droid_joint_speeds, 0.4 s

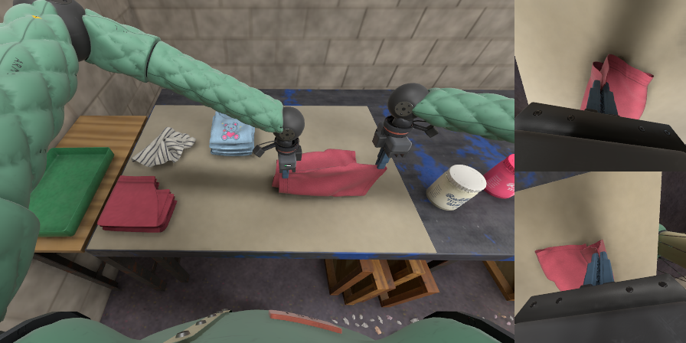R joints 82 71 -96 122 84 -87 -37, 590 -389 980, -13 -5 -99, -99 2 13, 3. L joints 97 17 -118 113 86 -60 6, 594 -96 927, -2 -6 -100, 100 1 -2, 3. Torso joints 769. Base. Head 0 52. Camera 139 -5 1521, 62 0 -79, 0 -100 0

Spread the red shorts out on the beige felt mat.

[-0.14, 0.25, -0.04, 0.41, -0.39, 0.21, 0.31, 0.95, 0.03, -0.08, -0.12, 0.29, -0.58, -0.01, 0.48, 0.95, 0.003, 0.000, 0.000, 0.000, 0.00, 0.00]
